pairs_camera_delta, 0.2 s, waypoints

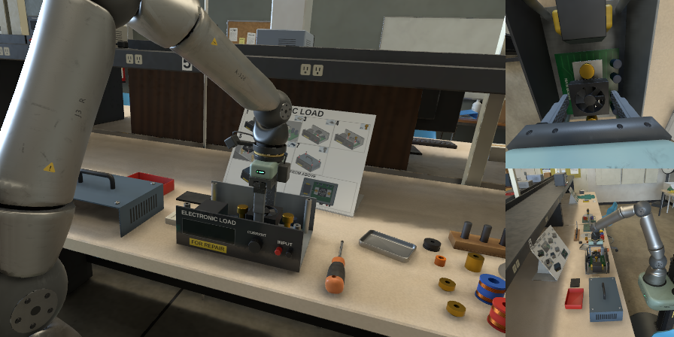R 27 93 731, -6 95 30, 31 -27 91, 80. Base. Camera 388, 6 -95 -30

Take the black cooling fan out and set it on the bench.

position x=+0 y=+5 z=+1 rotation rx=+0.0 ry=+0.0 rz=-0.1 | base forward=+0 left=+0 turn_left=+0.0
